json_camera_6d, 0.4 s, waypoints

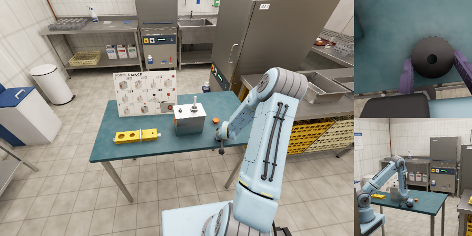R 242 122 891, -6 32 95, 99 -9 9, 56. Base. Camera 1578, 0 -72 -70
{"arm": {"position": [0.242, 0.122, 0.891], "rotation": [-0.111, -0.944, 0.311, 0.992, -0.085, 0.095], "gripper": 0.056}, "base": [0.000, 0.000, 0.000]}

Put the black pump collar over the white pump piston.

{"arm": {"position": [0.241, 0.117, 0.886], "rotation": [-0.123, -0.943, 0.310, 0.990, -0.095, 0.104], "gripper": 0.046}, "base": [0.000, 0.000, 0.000]}
